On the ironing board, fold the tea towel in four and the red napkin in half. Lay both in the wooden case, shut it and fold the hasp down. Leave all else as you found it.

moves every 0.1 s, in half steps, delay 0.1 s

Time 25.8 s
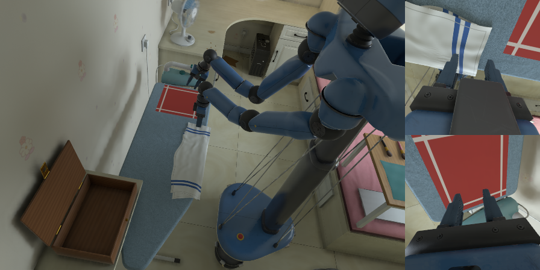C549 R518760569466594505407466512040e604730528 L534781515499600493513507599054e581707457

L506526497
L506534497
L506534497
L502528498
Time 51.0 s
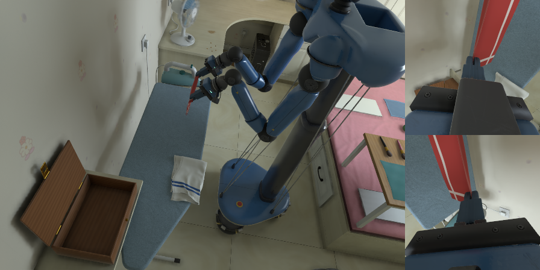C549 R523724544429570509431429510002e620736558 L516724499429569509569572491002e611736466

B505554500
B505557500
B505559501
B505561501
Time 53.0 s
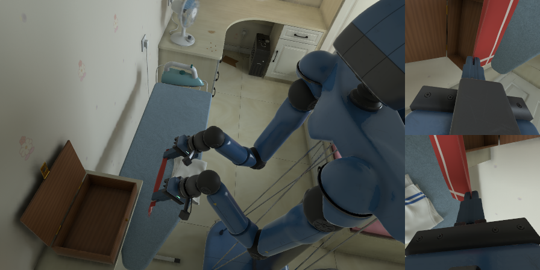C549 R493724409429570508430429508002e591736425 L487724364429569509569572492002e583736333

B504544500
B504540500
B503537501
B503533501
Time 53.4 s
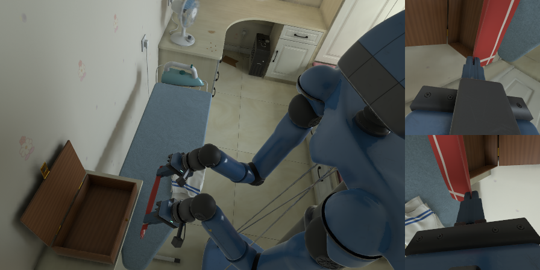C549 R489724389429570508430429508002e587736406 L483724344429569509569572492002e579736313

B503529500
B502524500
B501519501
B501515501
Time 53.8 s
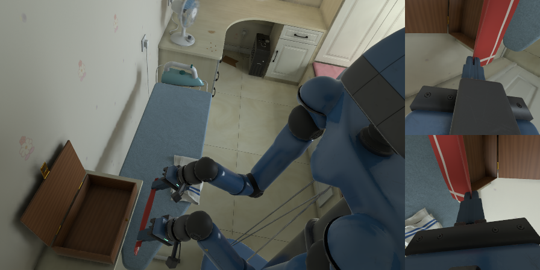C549 R486724376429570508430429508002e584736393 L481724331429569509569572493002e576736300

B501510500
B501505500
hold
hold
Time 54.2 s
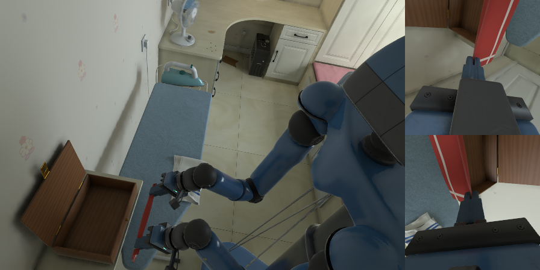C549 R485724371429570508430429508002e583736388 L480724326428569508569572493002e575736295

hold
hold
hold
hold
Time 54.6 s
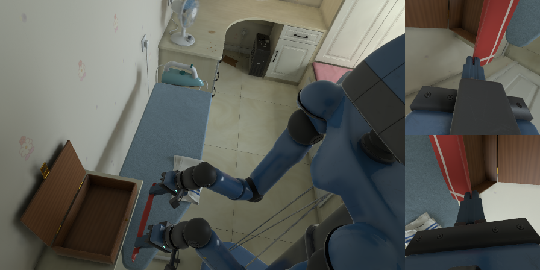C549 R485724372429570508430429508002e583736388 L480724327428569508569572492002e575736296

R477500509499500496500 L477500509499500496500
R453500523499500494500 L451500521499500492500
R430500532499502490500 L428500533499502490500
R415500539498502488500 L413502539498502488500
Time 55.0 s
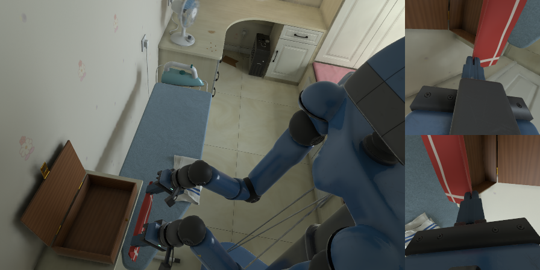C549 R481724374431572508429430508002e578734388 L475724328430571508571570492002e569735298

R409500540498502488500 L407502540498502488500
R408502538498502488500 L406502538498502486500
R410506533500500486500 L408506532498502486500
R409512527500500486500 L407512528500502486500
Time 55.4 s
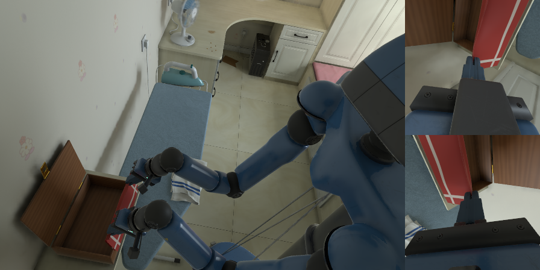C549 R461724382438578508423438511002e560727388 L455724337438578508577563490002e550726306

R406522522498500484500 L406524522500500484500
R405532516497500482500 L405532516497500482500
R411536511497500482500 L411536513497500482500
R421538510498500484500 L421538510498500484500
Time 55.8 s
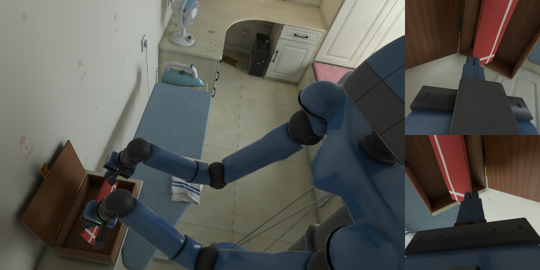C549 R440729388449586507415448511002e541714390 L434729342448585507585552489002e532713311

R438544507498500488500 L438544507498500488500
R460550504499500492500 L458550504499500490500
R490554499499500492500 L488556502499500492500
R514556496499500492500 L514556498501500492500
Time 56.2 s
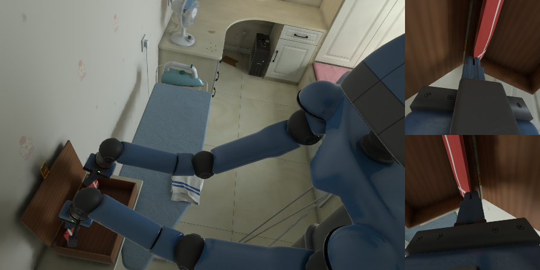C549 R426739390458591506410458512002e529701391 L420739344458591505590542488002e519698314

R536550495499500494500 L538552495501500494500
R547542493499500494500 L549544493499500494500
R553540490499500492500 L553540492499500492500
R553538492499500492500 L553538492499500492500
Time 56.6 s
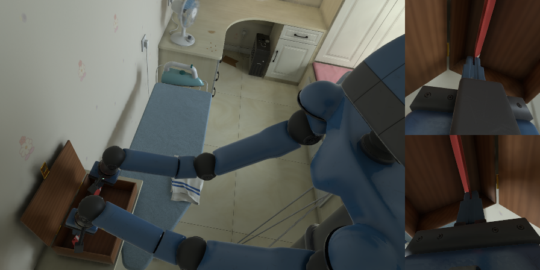C549 R432750389463593505408462512002e533706391 L426751343463593505592538488002e523703313

R553540492499500492500 L553540492499500492500
R551540492499500492500 L551540492499500492500
R546540493499500494500 L544538496499500494500
R538538495499500494500 L538538496499500496500
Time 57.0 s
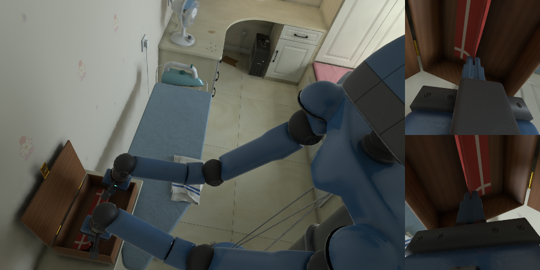C549 R443759387468595504406468513002e541714391 L437759341468595505594532487002e530712311

R532536495 L532536495499500496500
R526534496500500498518 L526534496499500496518
R514520498 L514520498
hold
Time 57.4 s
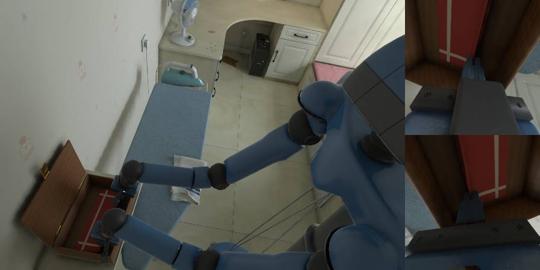C549 R451767386471596504405470513002e547719391 L445767341471596504595529487002e536717309

hold
hold
hold
hold
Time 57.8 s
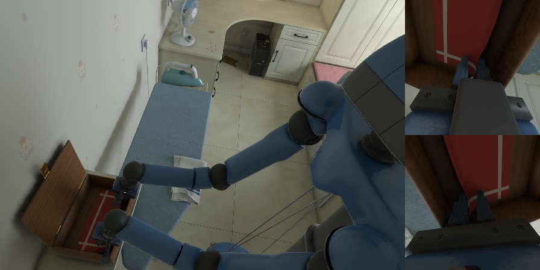C549 R451768386471596504405471513020e548720391 L445768341471596504595529487020e536717309

hold
R502500500
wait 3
R502474502 L504474501
R506450501 L507450503498500502500
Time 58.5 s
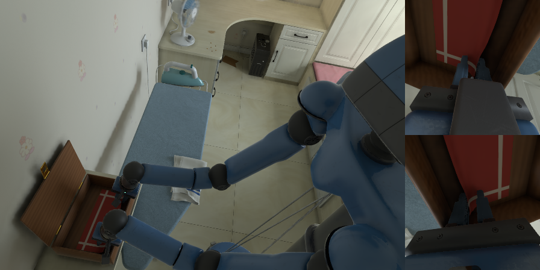C549 R451768386471596504405471513020e548720391 L445768340471596504595529487020e536717309

R508438501501500504500 L508440501499500504500
R510436501501500508500 L512436500501500508500
R518426499503500518500 L520426499503500518500
R532424497504500526514 L534424497504500526514
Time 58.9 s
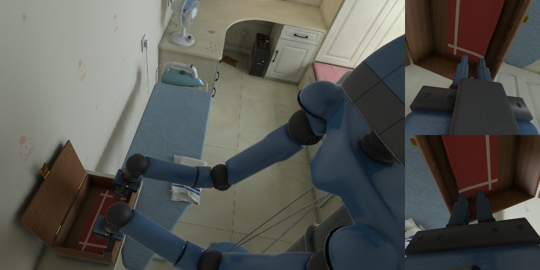C549 R453754386466594505407466512020e549720391 L447754341466594504593534487020e538718309

R566456492504500526500 L564456497504500526500
R596496490503500522527 L594496496503500522527
R608526490503500518500 L609526496503500518500
R610538490502500514537 L611540496500500516535
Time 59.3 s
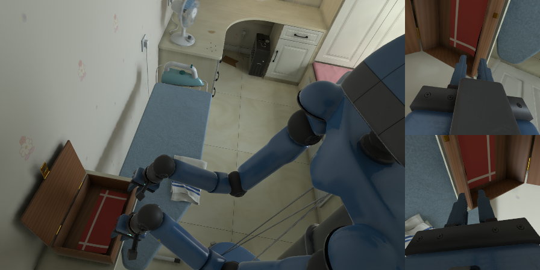C549 R469747385450586507415449511031e566730391 L463747340450586507585551489032e554729305

R610546490502500512500 L611546496500498514500
R606546491502500514520 L607546497502500512518
R604544493502500514500 L605544497502500512500
R600542492502500512508 L600542495502500512508
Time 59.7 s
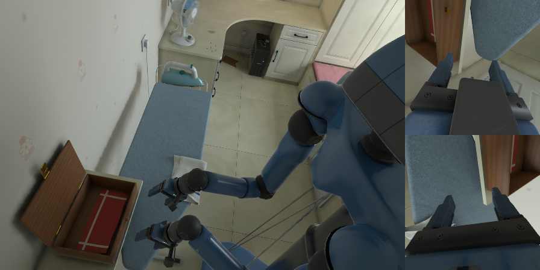C549 R493757383441580508421440511073e596738394 L487757339441580507579560489072e581737294

R586536492501500510500 L586536496502500512500
R570528494501500508503 L570530498501500510504
R550522497501500506500 L550522499
R532516497501500504500 L532516499500500502500
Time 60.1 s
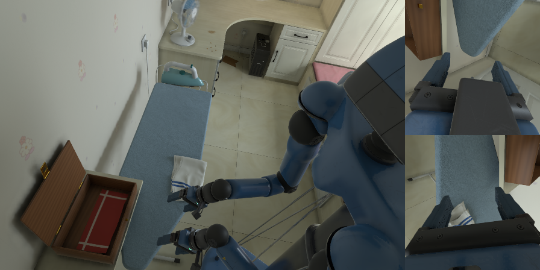C549 R511764381435575509425434510084e621736402 L505764339434575508574566490084e598737280

R516510498 L514508500500500502500
L504502499
R500500500
hold
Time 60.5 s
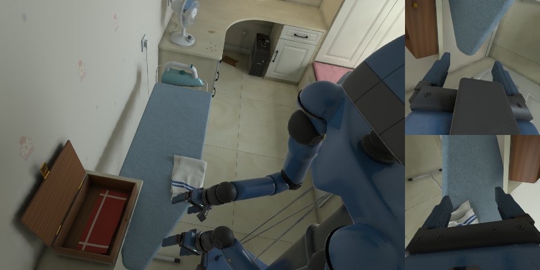C549 R514766381434575509426433510084e626734405 L508765338433574508573567490084e601736276

L500500500 B500499500
B499496500
B497491500
B494485499
B492479499
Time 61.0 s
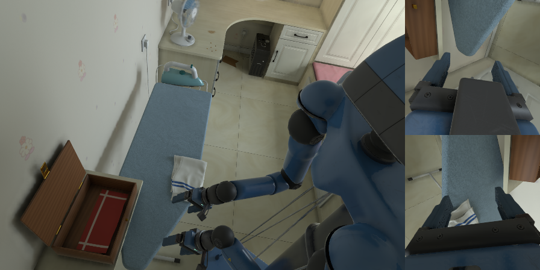C549 R514765382434575509426433510084e627734406 L509766340433574508574567490084e602736278

B490473499
B489467499
B487463498
B486460498
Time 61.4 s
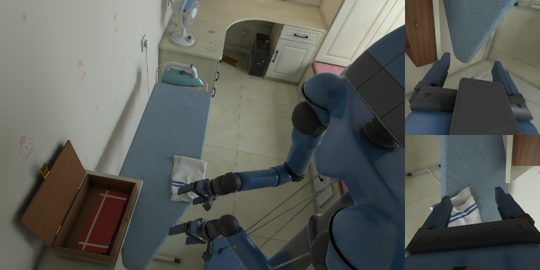C549 R520765394434575509426433510084e632734417 L514765351433574509573567490084e607736289

B485457498
B485455498
B484454498
B483453498
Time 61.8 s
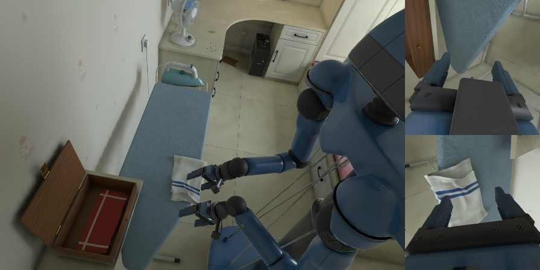C549 R529765412434575510426433510084e641734435 L523765370433574509573567490084e615736307

B483453498
B484455498
B486458498
B487460499
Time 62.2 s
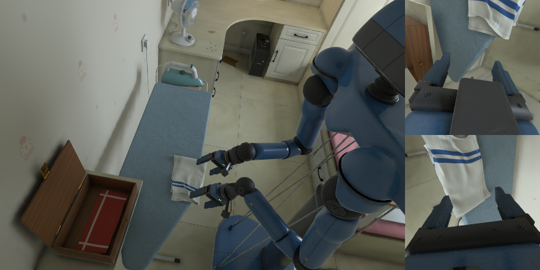C549 R539765433434575510426433511084e652734455 L533765390433574509573567489084e625736327

B487464499
B489469499
B491474498
B493479499
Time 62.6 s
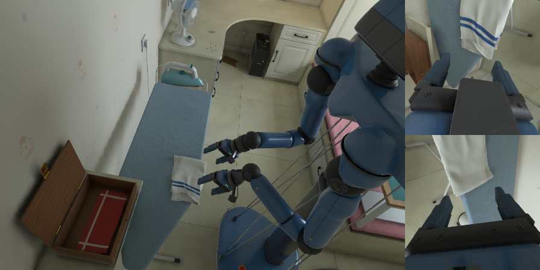C549 R547766449434575510426433511084e659734470 L540765406433574509573567489084e632736342

B494485499
B497491500
hold
hold
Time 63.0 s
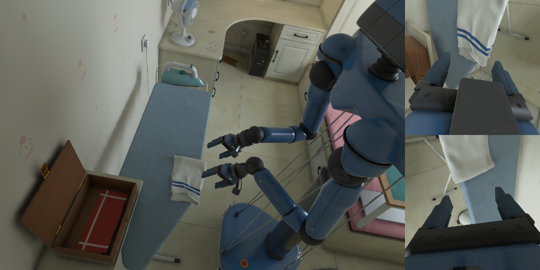C549 R551765456434575510426433512084e663734477 L544765413433574509573567488084e635736349

hold
hold
hold
hold
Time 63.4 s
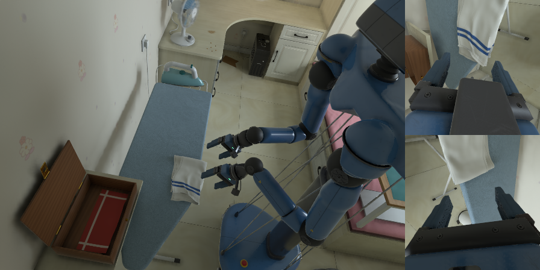C549 R550765455434575511426433511084e663734476 L543765412434574510573567489084e635736349

R498520498500500502500 L498520498500500502500
R491542493501498506500 L493542495501498506500
R488556490501496508500 L491556491501498508500
R486564488501498510500 L491562491501498508500
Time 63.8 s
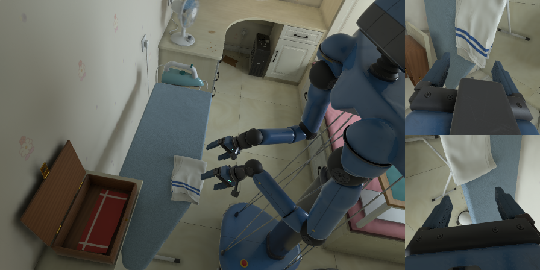C549 R549770455433573510428432511084e663734477 L543770413432573509572569489084e636736348

R486564488501498510500 L491564491501498508500
R488558490499498508500 L493560493501500508500
R493546493499498506500 L495546495501500506500
R495534495501498504500 L497534494
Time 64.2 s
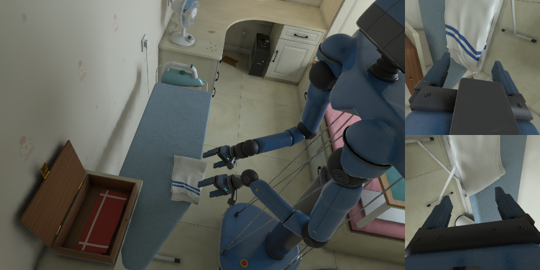C549 R546784452428568510432427509084e662734477 L541784411428568509568573491084e637736347

R497518496 L497518496500500502500
hold
hold
hold
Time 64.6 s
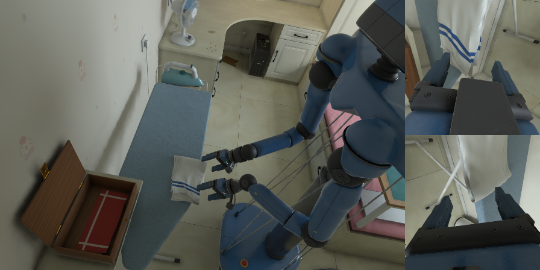C549 R546788451426567509433426508084e661735477 L540788410426567509566574491084e637736347

hold
hold
hold
L500500498
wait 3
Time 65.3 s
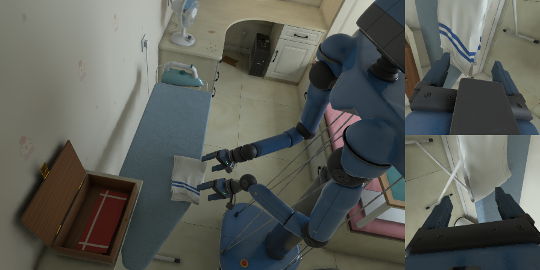C549 R546788452426567509433426509084e661735477 L540788410426567509566574491084e638736347

R478512503 L478512503
R458524506500500502500 L458524504502498500500
R452522505 L452522505
R456514504500500500495 L456514506500500500494
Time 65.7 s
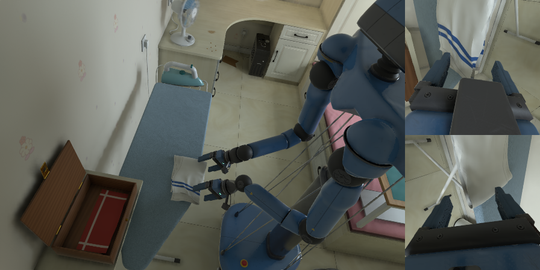C549 R540792452426566509434425508084e657736475 L535792410426567509566574492084e635737350

R464502505 L464502505
R476494503500500500492 L474494504500500500492
R492486501 L492488501
R504482499500500500492 L504482499500500500492
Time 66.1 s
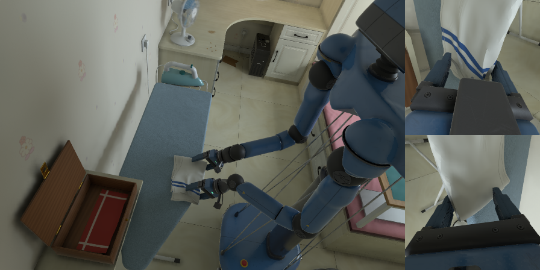C549 R533792453426567509434425508076e651737472 L527792411426567509566574492076e631738355

R508480499 L510480499500500500492
R508480499500500500492 L508478499500500500492
R508482499 L506482499500500500492
R506486499500500500492 L506486499500500500492
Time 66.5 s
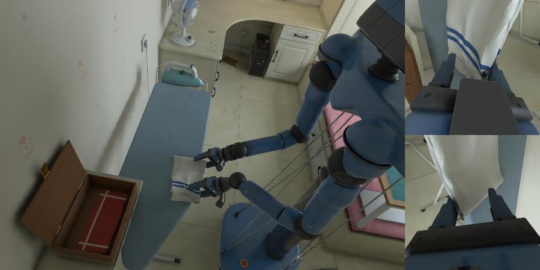C549 R534788453426567509434425508060e653737472 L529788411426567509567574492060e632737354

R508496499 L508496499500500500492
R510506499500500500492 L512506498500500500492
R512510498 L512512498500500500492
R512512498500500500492 L512512498500500500492
